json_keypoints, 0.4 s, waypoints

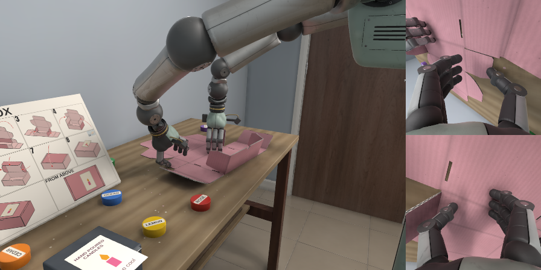R 596 -39 20, 0 1 -100, -50 86 1, 60, tips 0 -40 145, 23 38 146, 0 38 146, -23 38 147. L 619 177 37, 15 -58 -80, 8 81 -57, 47, tips 0 35 145, 23 -29 146, 0 -30 146, -23 -30 146. Base. Camera -55 865 423, 59 -75 -30, -78 -63 2
{"right": {"points": [596.3, -40.1, 140.2, 616.6, -73.6, 19.9, 576.4, -4.5, 20.4], "thumb": [0.0, -39.8, 144.9], "index": [23.0, 37.8, 146.3], "middle": [0.0, 37.8, 146.4], "ring": [-23.0, 37.9, 146.5]}, "left": {"points": [601.3, 246.3, 133.5, 622.2, 203.9, 18.2, 616.7, 149.4, 56.7], "thumb": [0.0, 35.0, 145.1], "index": [23.0, -29.4, 146.4], "middle": [0.0, -29.6, 146.2], "ring": [-23.0, -29.7, 146.3]}, "base": [0.0, 0.0, 0.000]}

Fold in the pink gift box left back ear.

{"right": {"points": [594.4, -38.9, 122.0, 616.5, -75.3, 2.2, 574.5, -2.5, 1.8], "thumb": [0.0, -43.6, 145.8], "index": [23.0, 48.8, 147.6], "middle": [0.0, 38.0, 147.4], "ring": [-23.0, 38.9, 146.6]}, "left": {"points": [603.9, 236.5, 132.7, 623.8, 189.8, 20.8, 619.1, 146.6, 50.4], "thumb": [0.0, 31.0, 145.1], "index": [23.0, -29.7, 146.5], "middle": [0.0, -29.9, 146.3], "ring": [-23.0, -29.5, 146.4]}, "base": [0.0, -0.1, -0.001]}
